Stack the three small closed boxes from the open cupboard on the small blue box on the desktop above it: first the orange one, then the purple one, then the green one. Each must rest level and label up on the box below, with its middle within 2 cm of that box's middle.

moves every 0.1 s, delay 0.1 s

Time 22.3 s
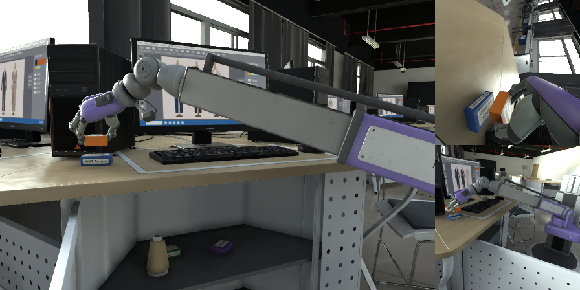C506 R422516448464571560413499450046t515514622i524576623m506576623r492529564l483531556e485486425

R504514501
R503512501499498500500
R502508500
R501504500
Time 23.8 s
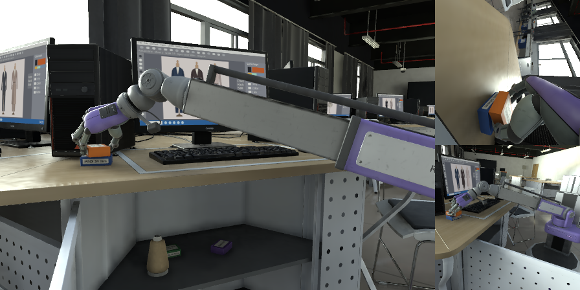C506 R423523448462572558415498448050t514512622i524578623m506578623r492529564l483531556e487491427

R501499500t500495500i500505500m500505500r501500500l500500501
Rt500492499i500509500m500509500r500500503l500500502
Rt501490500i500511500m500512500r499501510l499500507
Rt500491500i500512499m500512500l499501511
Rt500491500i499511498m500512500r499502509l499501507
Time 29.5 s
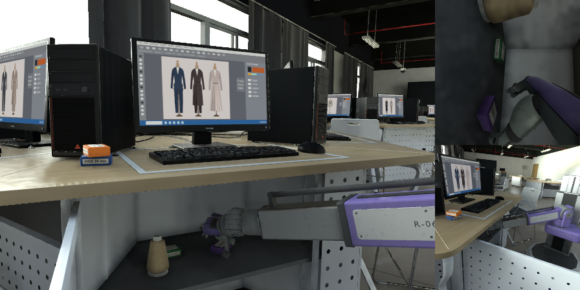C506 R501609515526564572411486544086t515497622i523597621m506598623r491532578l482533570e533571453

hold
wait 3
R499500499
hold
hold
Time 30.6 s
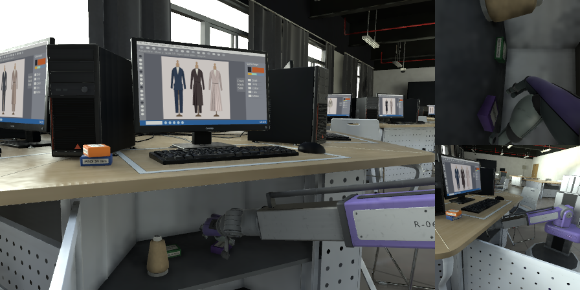C506 R501610516528564572411489544083t515498622i523596622m506597623r491532578l482533570e532572453

R504515512497500494500t500504500i500496501m500496500
R503513511497500495500t500504500i500496501m500496500
R502510508498500496500t500504500i500493501m500496500
R501507505498499497500t500504500m501496500
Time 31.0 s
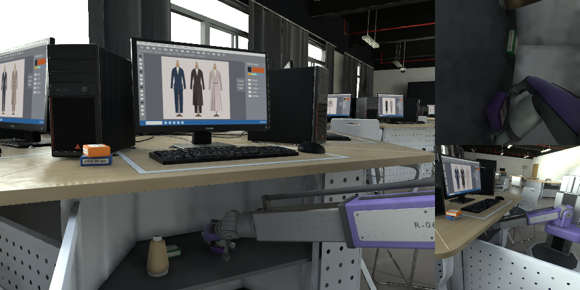C506 R503617521533564569410498544072t515503622i523589623m506591623r491532578l482533570e530576460

R501504503t500504500m501496500
Ri500497500m500495500
R501500500t500503500m500495500
Rt500503500i500498500m500495500
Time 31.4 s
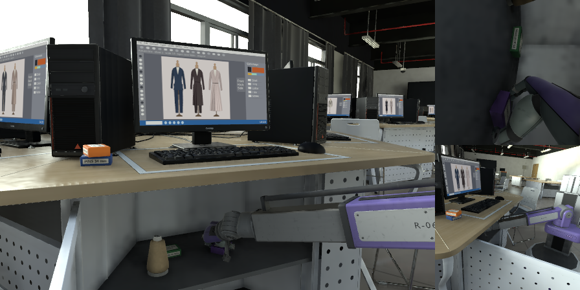C506 R503618522533564569410500544063t515507622i523584623m506587623r491532578l482533570e530576461

R500499500t500504500i500498500m500495500
Rt500504500i500498500m500495500
Rt500504500m500494500
Rt500504500i500498500m500494500
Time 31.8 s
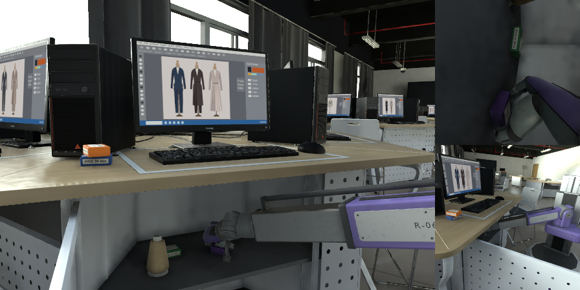C506 R503618522533564569410500544055t515511622i523582623m506581623r491532578l482533570e530576461

Rt500504500m500494500
Rt500502500i501498500m500499500
Rt500499500
Ri500498500
Ri500498500
Ri500498500
Ri500497500
Ri500494500
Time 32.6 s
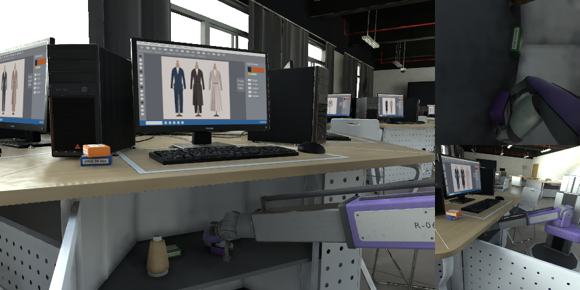C506 R503618522533564569410500544051t515512622i524578623m506578623r491532578l482533570e530576461

Ri500493500
Rt500506499i500497499m500497499r500500499
R500497500t501513498i499496499m500494498r500499496l501499498
R500494500500501500500t501518497i499494499m500492498l501499496
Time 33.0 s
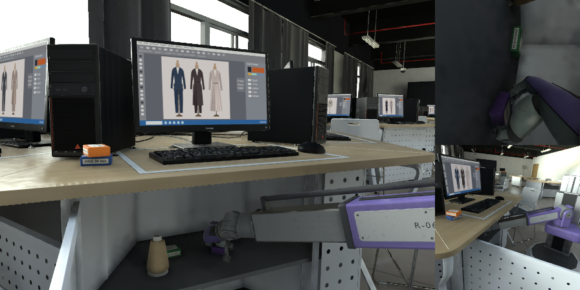C506 R503618522533564569410500544048t515513622i524576623m506576623r491531578l482532570e530576461

R499489496501501501500t501516497i499492499r500499496l502499496
R497483488503501504500i499491499r500499496l502499496
R497484486503500505500t501514497r500499496l501500496
Rr500499496l501499496
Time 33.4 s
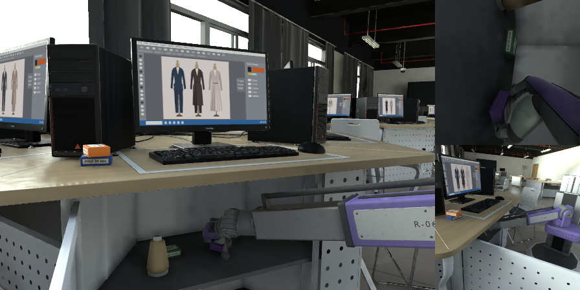C506 R502614519532564570411496545046t515515622i524576623m507576623r491530574l483531565e530574459

R500497498r500499496l501499496
Rt500513498r500499496l501500496
hold
R500499498r500499496l500500498
R500496488502499500500r500500496l500500498
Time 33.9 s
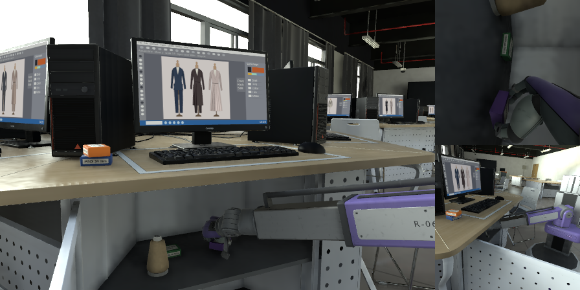C506 R502612518531564570411494544046t515515622i524576623m507576623r492529568l484531558e531572457

R500492474504498501500
R500486460505497501500r500500496
R499482450505496501500
R497480445504495500500
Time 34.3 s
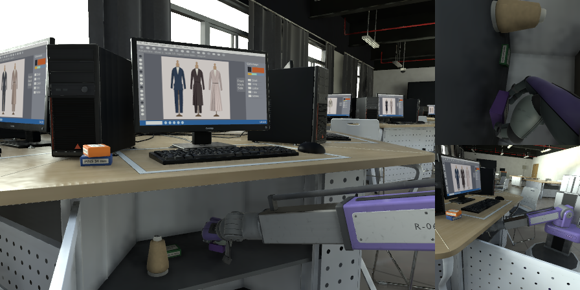C506 R501608504527560575409491540046t515515622i524576623m507576623r492529565l483531556e534571442

R497479446503495500500
R496479447501496500500
R496478446500496499500
R495478446500496499500
